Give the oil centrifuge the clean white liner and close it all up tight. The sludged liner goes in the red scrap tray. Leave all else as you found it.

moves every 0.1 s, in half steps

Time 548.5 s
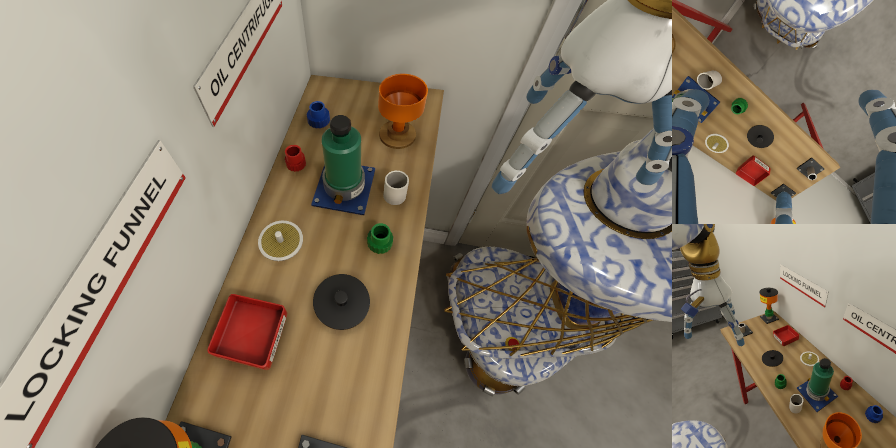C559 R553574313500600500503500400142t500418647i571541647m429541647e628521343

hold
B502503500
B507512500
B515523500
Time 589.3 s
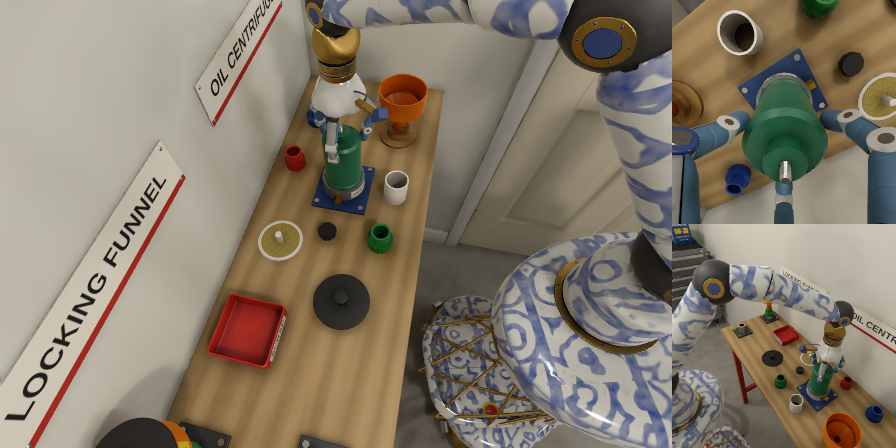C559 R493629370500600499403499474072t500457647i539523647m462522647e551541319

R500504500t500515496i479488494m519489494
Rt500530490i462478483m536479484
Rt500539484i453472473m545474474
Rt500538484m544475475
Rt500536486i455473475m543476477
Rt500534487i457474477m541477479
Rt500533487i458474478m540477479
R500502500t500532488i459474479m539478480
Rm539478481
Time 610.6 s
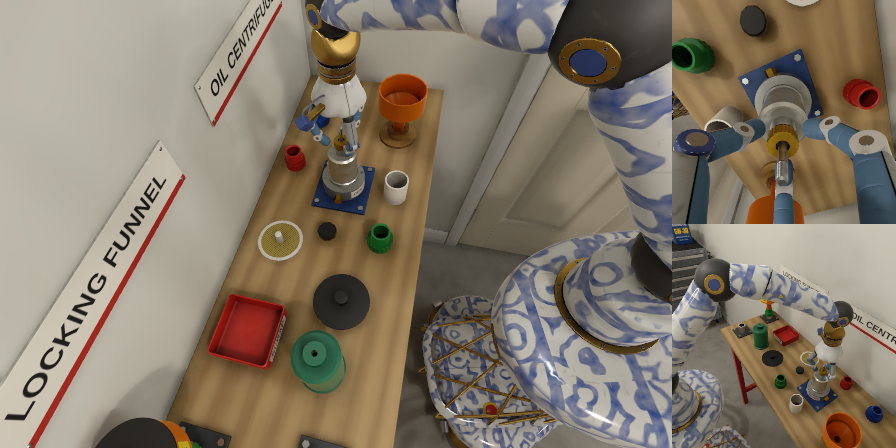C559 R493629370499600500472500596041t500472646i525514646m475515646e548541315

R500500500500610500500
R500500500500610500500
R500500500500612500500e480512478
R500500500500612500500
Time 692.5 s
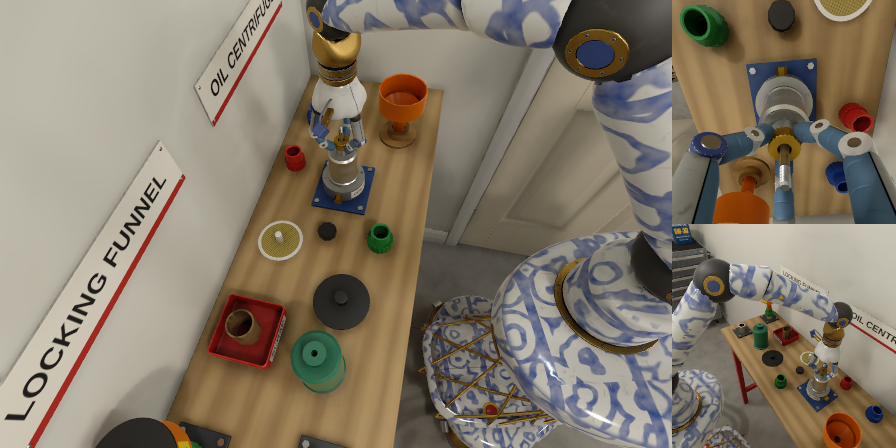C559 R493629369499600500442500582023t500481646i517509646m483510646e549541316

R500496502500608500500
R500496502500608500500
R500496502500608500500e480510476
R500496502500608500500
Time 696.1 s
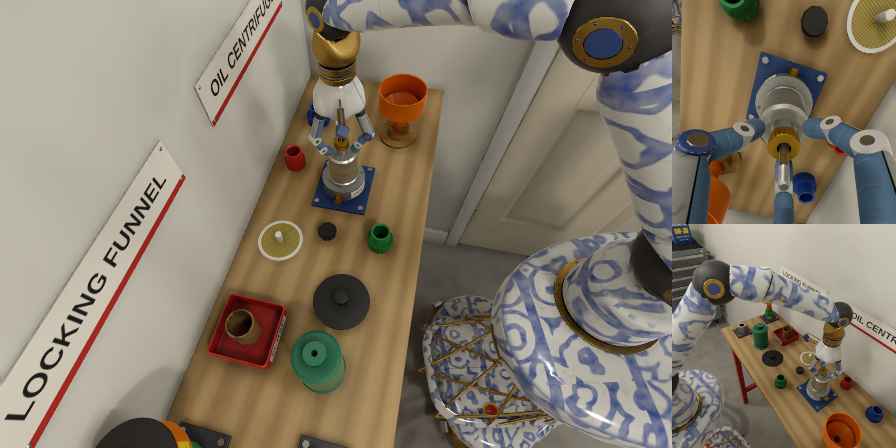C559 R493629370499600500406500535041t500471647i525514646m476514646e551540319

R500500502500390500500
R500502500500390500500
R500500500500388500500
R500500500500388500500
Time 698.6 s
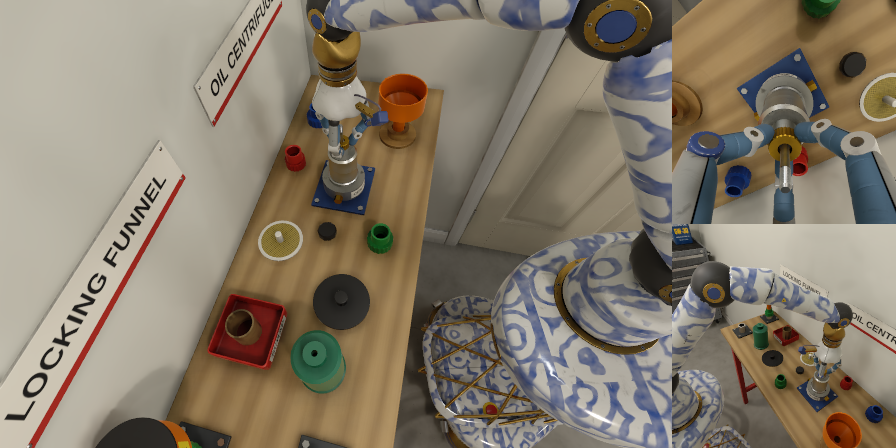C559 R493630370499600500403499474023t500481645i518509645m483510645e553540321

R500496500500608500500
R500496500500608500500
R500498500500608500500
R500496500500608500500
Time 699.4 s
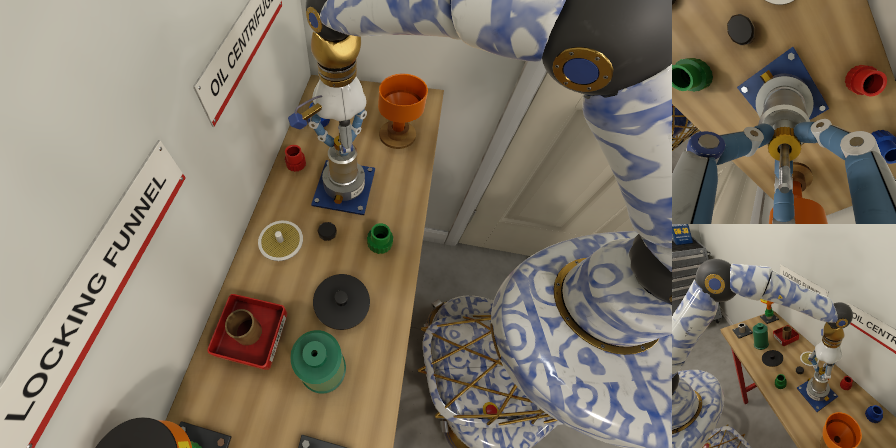C559 R493630370499600499489501599023t500481645i518509645m483510645e547542314

R500496500500608500500
R500496500500608500500e478510476
R500496500500608500500
R500496500500608500500
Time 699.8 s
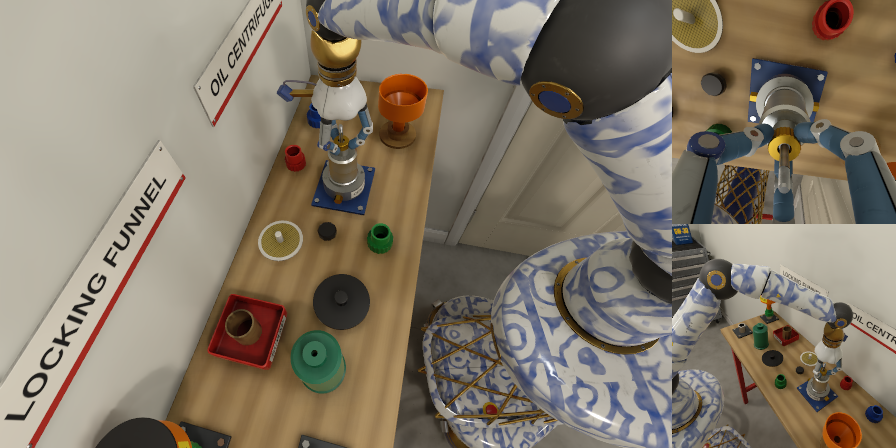C559 R493630370499600499565501576023t500481645i517509645m482510645e543544309

R500496500500608500500
R500496500500608498500
R500496500500608498500
R500496500500608500500i478490487m522486486
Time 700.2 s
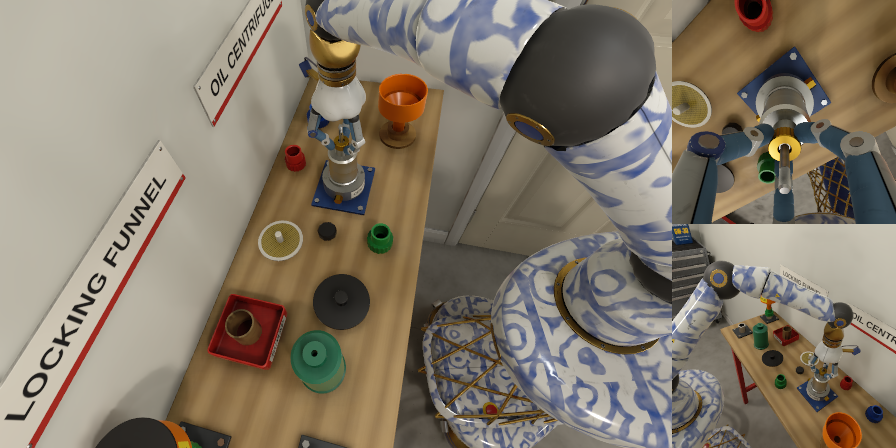C559 R493630370500600499600500505023t500481645i518509645m483510645e539547306

R500496500500608500500
R500496498500608500500
R500496498500592500500t500508496i488495494m512493494
R500496498500564500500t500499500i500499500m501500500
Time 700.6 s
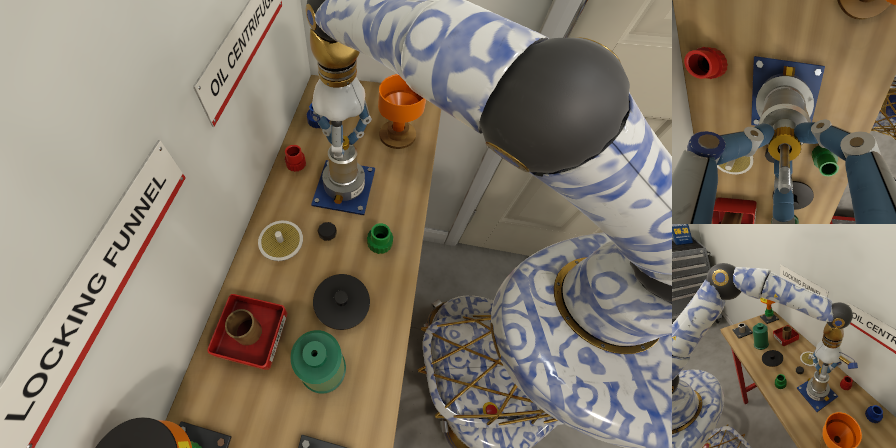C559 R493630370499600500575501434023t500481645i517510645m482509646e535551302

R500496498500536500500i501500500m499501500
R500496498500516500500t500499500i501501500m499501500
R500498500500482498500t500499499i500501499m498501499
R502500500500434498500t500498500i501502500m497501500
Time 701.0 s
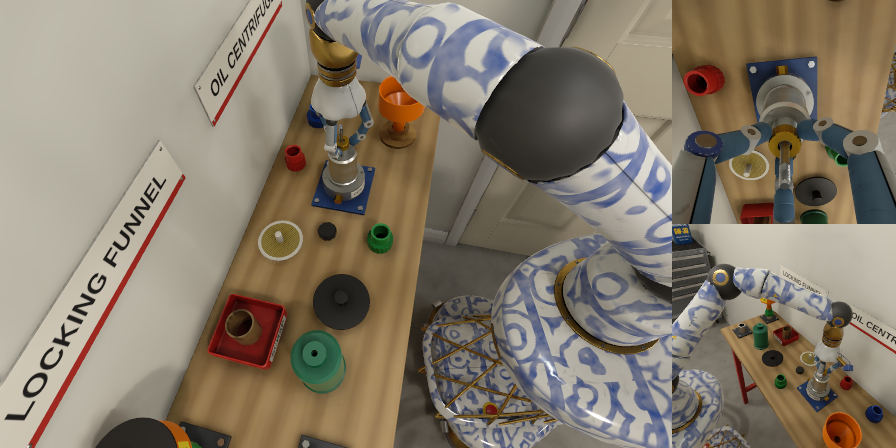C559 R493630370499600500568500427028t500478646i521510646m481511646e535551302

R502500500500400500500t500494500i504503500m495502500
R502500500500390500500t500494501i505504501m496502501e518484514
R500500502500390500500i503503501m497502501
R500500500500390500500
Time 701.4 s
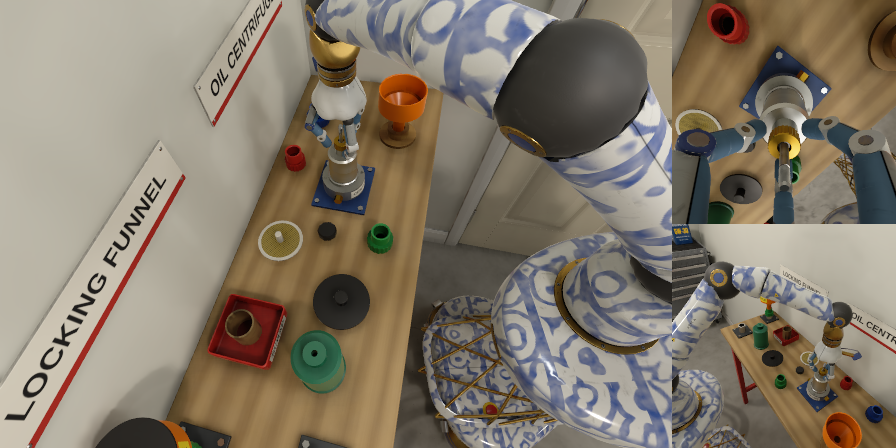C559 R493630370500600500600500496039t500473646i524514646m477513646e538548305

R500498500500390500500m499501500
R500498500500388500500m499501500
R500500500500388500500
R502500500500390502500
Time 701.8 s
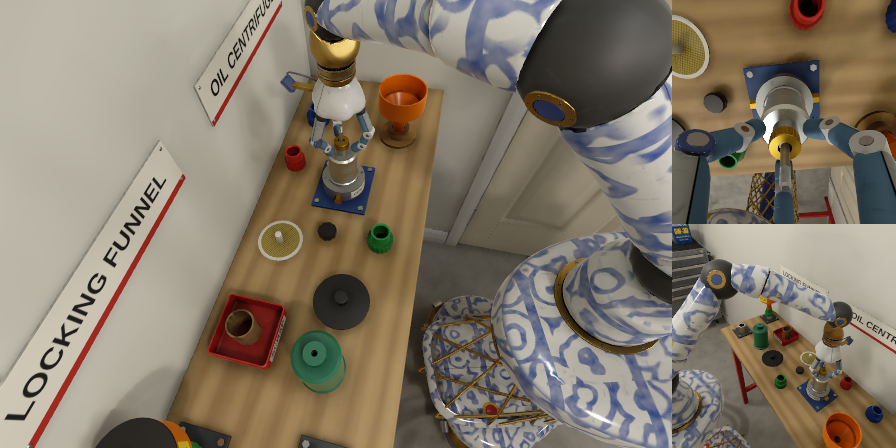C559 R493630370500600500570500571040t500472646i525514647m476514646e543544309

R500498500500390502500
R500500500500390500500
R500500502500390500500
R502500502500390500500
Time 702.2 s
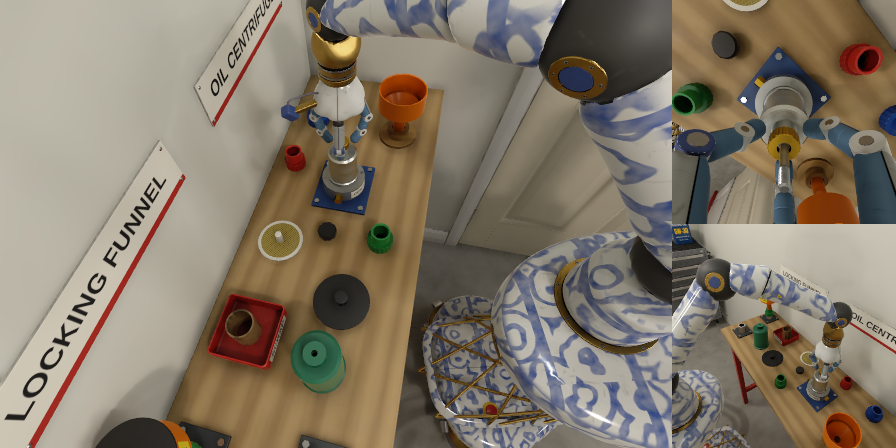C559 R493630370499600500495500600041t500472646i525514647m475514647e547542313

R500500500500390500500
R500500500500390500500
R500500500500390500500
R500500500500390500500
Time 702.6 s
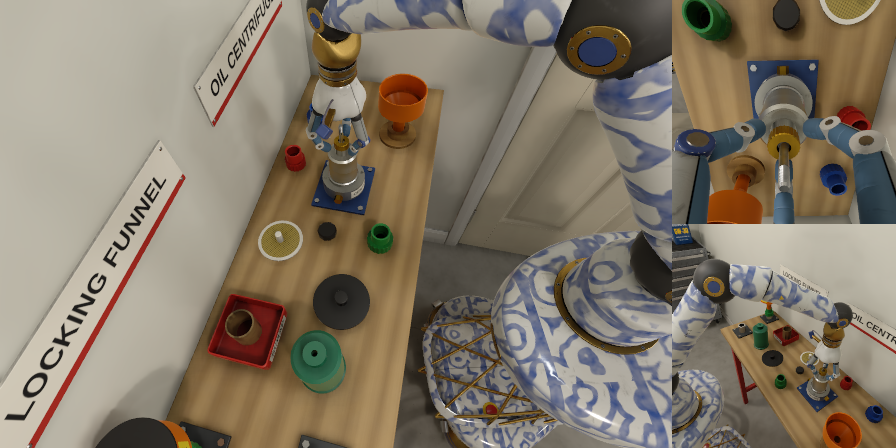C559 R493630370499600500423499564041t500472646i525514647m475514647e550541318

R500498500500390500500
R500498500500390500500
R500500500500390500500t500505500i495497500m505497500
R500500500500388498500t500510500i490494500m509495500
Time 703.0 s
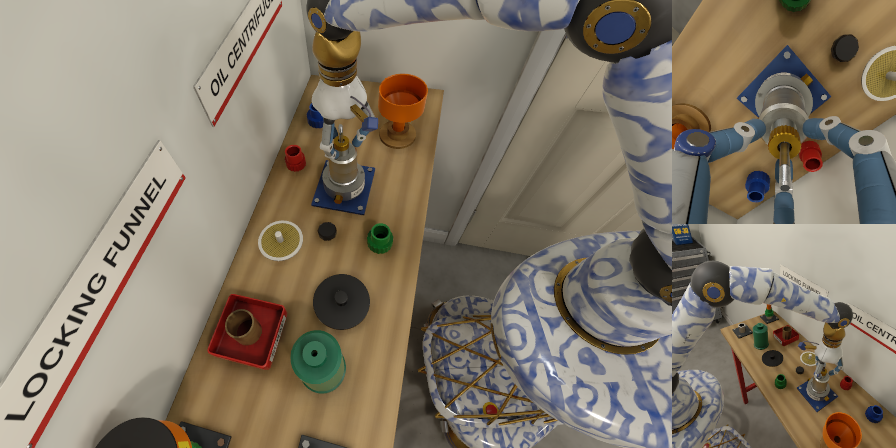C559 R493630370499600500401499486039t500473646i524514647m476514647e553540322

R500500500500414500500t500502500i496497499m504498499
R500500500500458500500t500509497i488493495m512493495
Rt500499500i500499500m503498500
Rt500505499i493495497m506497498
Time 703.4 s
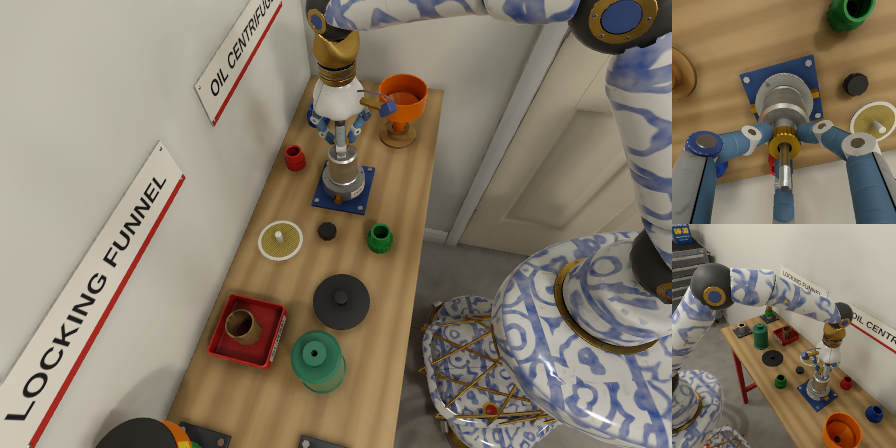C559 R493630370499600500414499448026t500479646i518512646m482510646e555540324

Rt500510496i486491493m513493494
R502500500500524500500t500514494i481488490m517491491e494500490
R502500500500564500500m517491491
R500500500500592500500
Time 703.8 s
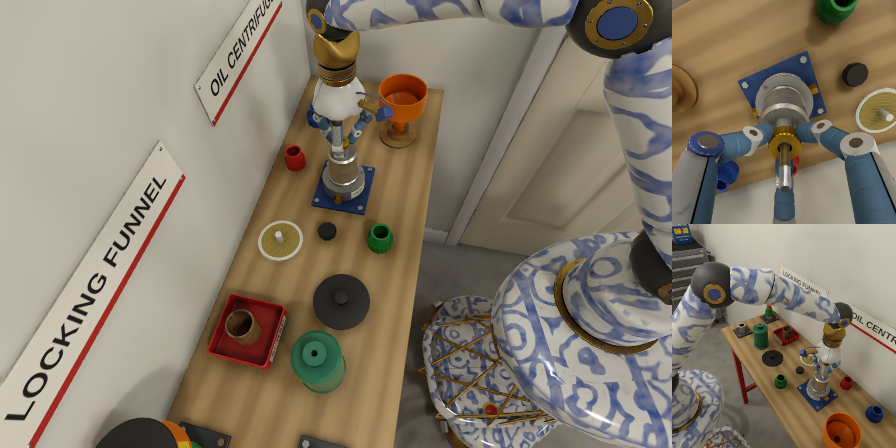C559 R493630370499600500408499461024t500480646i518510646m483510646e553540322

R500498500500602500500t500513494i481489489m517489490
R500498498500604500500t500515493i478489487m519488488
R500498498500602500500t500517491i476488485m521487486
R500498500500602500500t500518491i475487485m522486486
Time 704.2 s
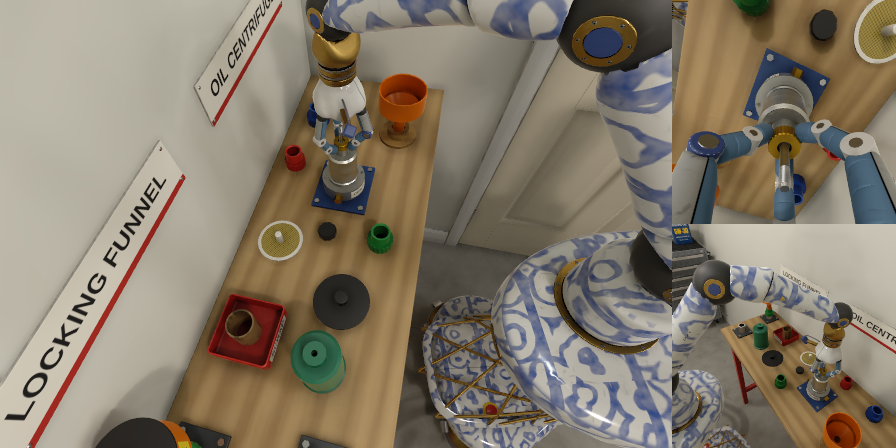C559 R493630370500600500410500543023t500480646i518510646m484510646e551541318

R500498500500602500500
R500498500500602500500
R500498500500602500500
R500498500500590500500
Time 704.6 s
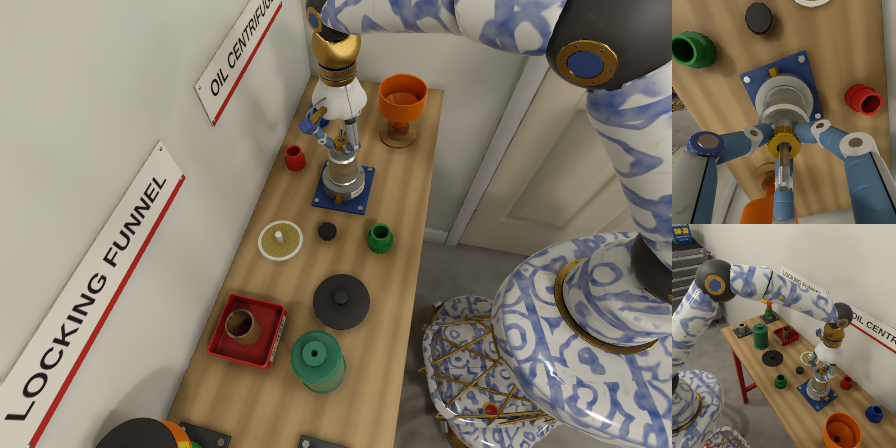C559 R493630370500600500465500594023t500480646i517510646m484509646e548542315

R500498500500566500500
R500498500500548500500
R498498500500540500500t500515492i478490487m519488488
R498498500500540500500t500512495i482492491m515491492
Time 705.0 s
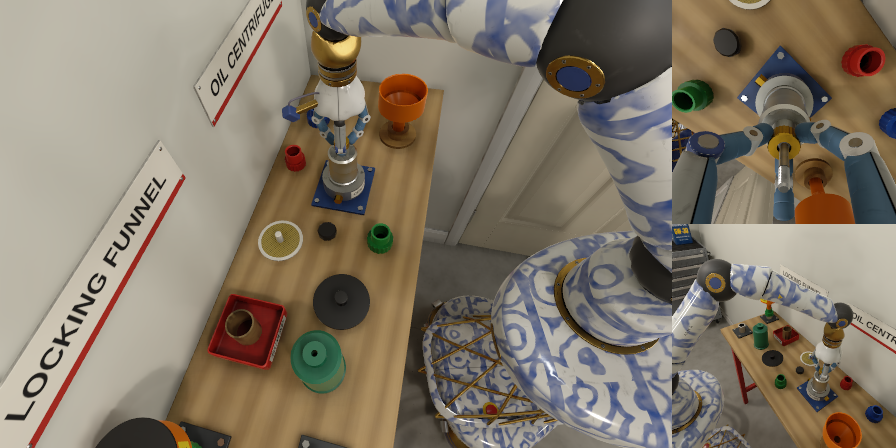C559 R493630370500600499506501600023t500480646i517510646m484509646e546543313

R500498500502542500500t500513494i481491490m517490490
R500498500502542500500t500515493i479490488m519489488
R498498500500540500500t500517491i476489486m521487486
R498498500500540500500t500518491i474489485m521485486
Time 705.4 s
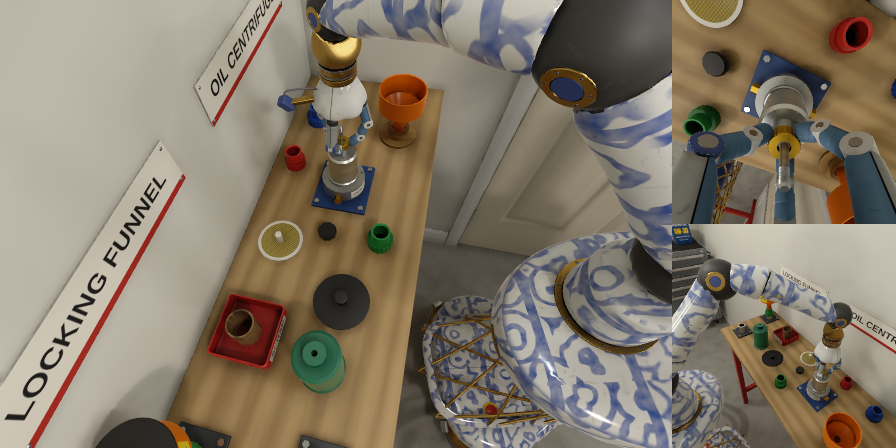C559 R493630370500600500536500593023t500480646i518509646m485511645e545543312

R498496500500542500500i474490485
R498496500500536500500i473491485m520483486
R500500500500490500500
hold
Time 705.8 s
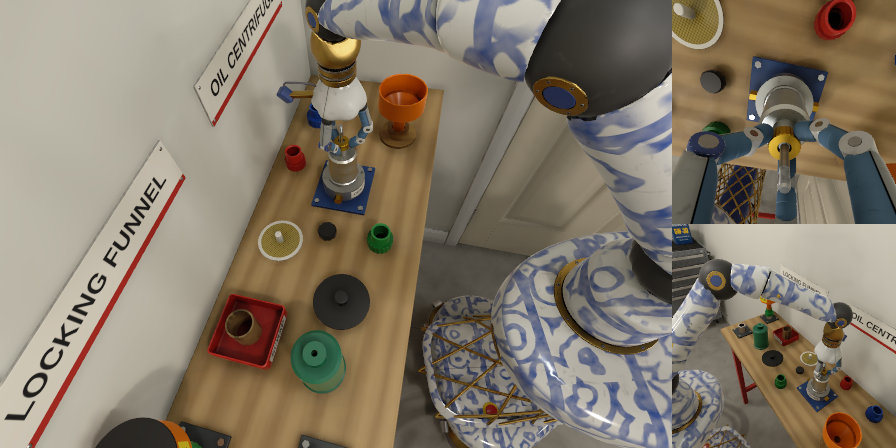C559 R493630370500600500550500586023t500481645i518509646m485512645e544544311

hold
hold
Ri474492485m521483485
R500500500500498500500t500512494i481493490m515488490
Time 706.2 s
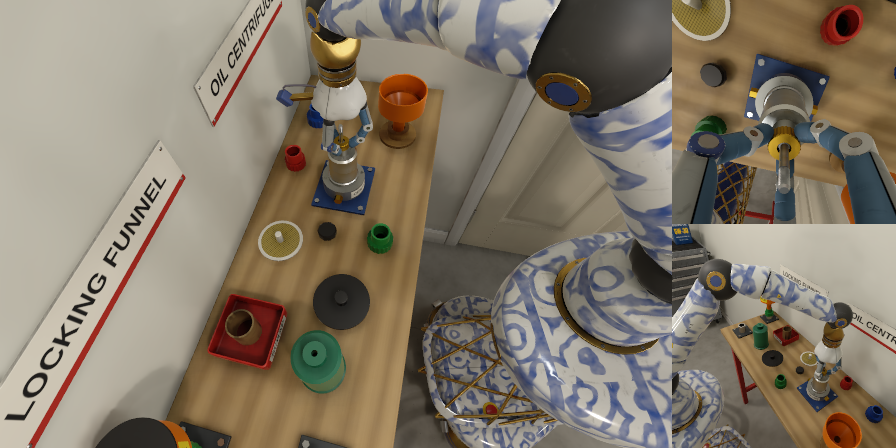C559 R493630370500600500546500589023t500481645i517509646m484511646e544544311

R500500500500484500500t500504499i494498498m505496498
R500498500500470500500t500499500i501500500m500501500
R502498500500468500500t500499500m500501500
R502500500500464500500t500498500i502500500m500501500
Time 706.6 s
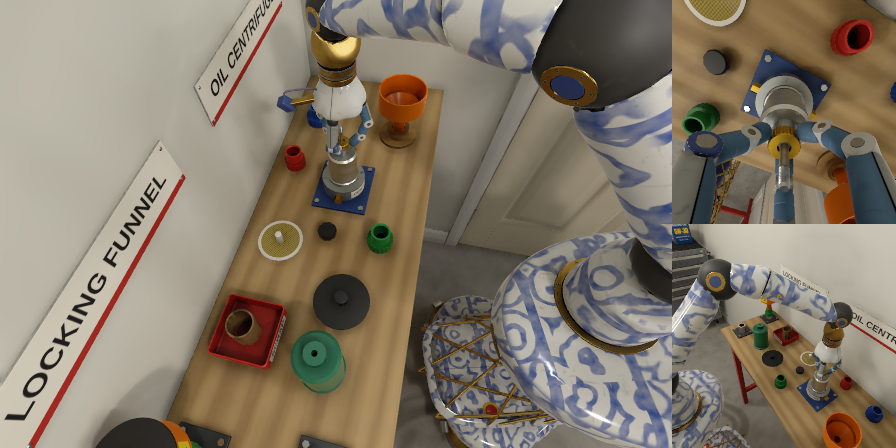C559 R493630370500600500527500596028t500478646i519511647m482511646e545543312

R500500500500440500500t500498499i502500499m499502499
R500500500500414500500t500495500i505502500m495503500
R500500500500402500500t500495500i505503500m494503500
R502498500500398500500t500496501
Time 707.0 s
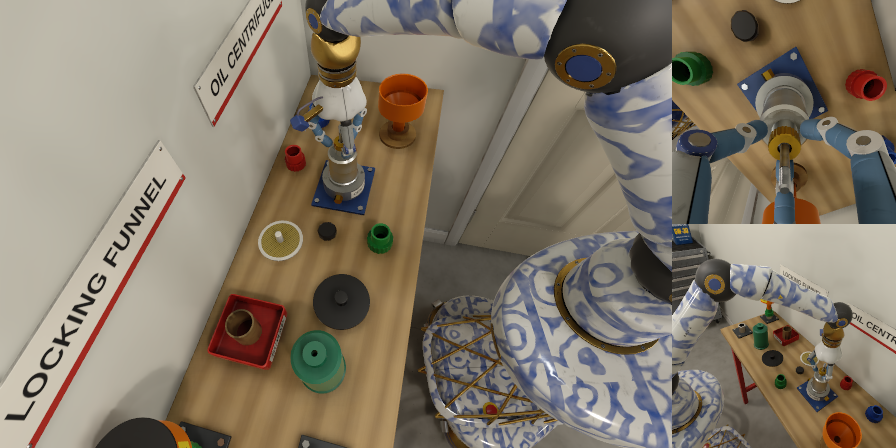C559 R493630370500600500465500594038t500473646i524513646m477514646e548542315

R500498500500398500500
R500500500500398500500
R500500500500398500500t500499500
R500498500498400500500
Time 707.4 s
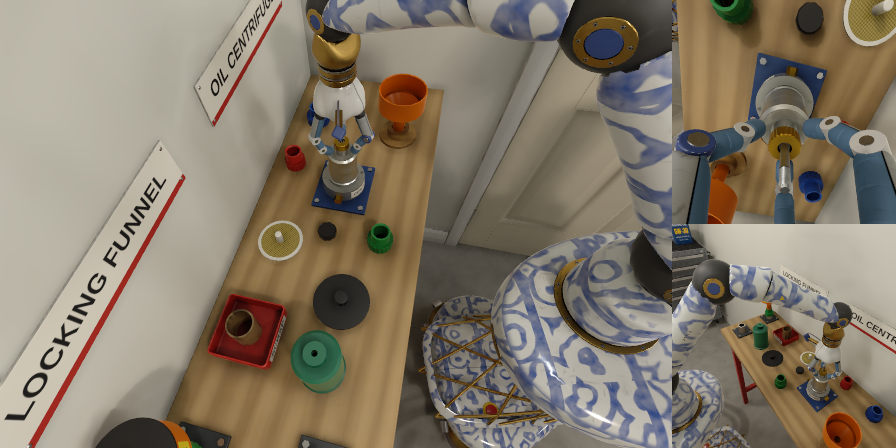C559 R493630370500600500414499551041t500472646i525514646m476515646e551540318

R500498500498400500500
R500500502500398500500
R500500500500398500500
R502500500500400500500
